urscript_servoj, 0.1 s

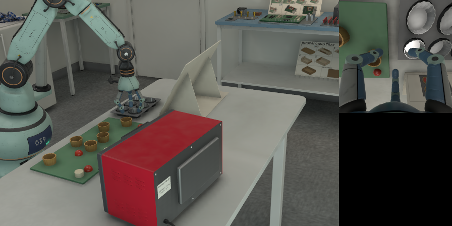R joints -29 20 114 -9 37 -24, 366 214 811, 0 0 -100, 51 86 0, 64, tips 0 -40 147, 35 20 146, -34 19 146. Torso joints 162. Base. Camera 1295 -1247 1520, -42 82 -40, 90 43 -5
servoj([-0.5064, 0.3429, 1.9821, -0.1553, 0.6466, -0.4122])
rq_move(141)
set_thumb([0.000, -0.040, 0.147])
set_index([0.035, 0.020, 0.146])
set_middle([-0.034, 0.019, 0.146])
set_torso([0.162])
set_base([0.000, 0.000, 0.0000])

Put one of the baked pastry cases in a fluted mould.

servoj([-0.4189, 0.3187, 2.0130, -0.1374, 0.6331, -0.5113])
set_index([0.034, 0.020, 0.146])
set_middle([-0.033, 0.019, 0.147])
